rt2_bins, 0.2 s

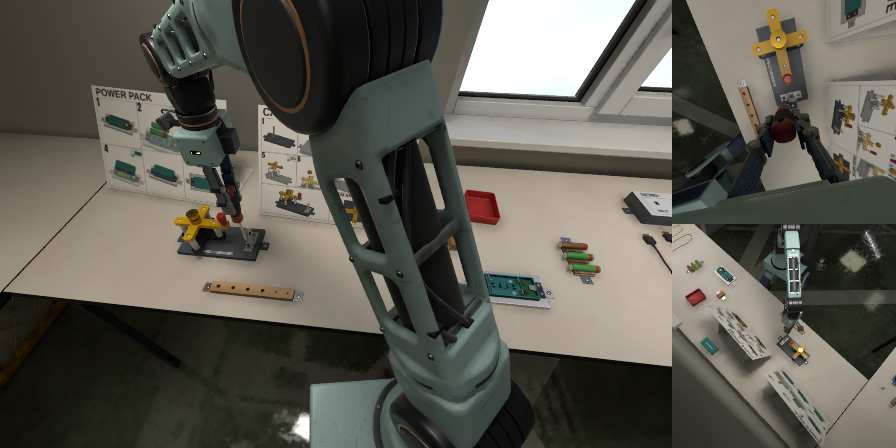R 450 329 995, -1 0 -100, 99 -15 -1, 30. Base. Camera -2 130 1427, 65 -4 -76, -6 -100 0

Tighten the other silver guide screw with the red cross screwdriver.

0 128 128 128 128 126 219 252 128 128 128
